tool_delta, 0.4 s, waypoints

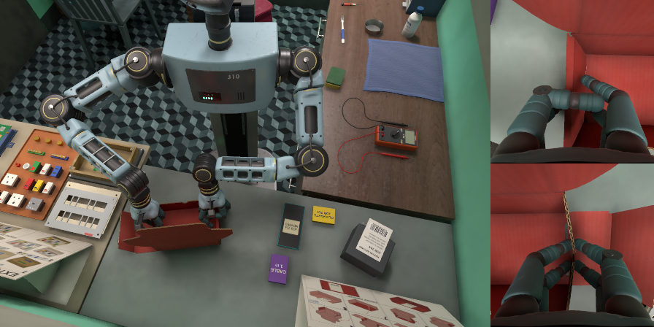R -338 996 299, 3 95 -31, -100 0 -10, 0, tips 18 -5 130, 19 9 131, -19 7 130, -19 -7 129. L -124 988 321, 7 91 -41, -99 2 -13, 0, tips 19 20 131, 19 21 84, -19 -14 128, -19 21 131. Base. Camera 1834, -3 88 47, 100 3 0

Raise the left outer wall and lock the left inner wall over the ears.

R500500500500500500500t500507497i500488495m500484492r500515492 L500499500500500500500t500500500i500500500m500517492r500490496 B500500500
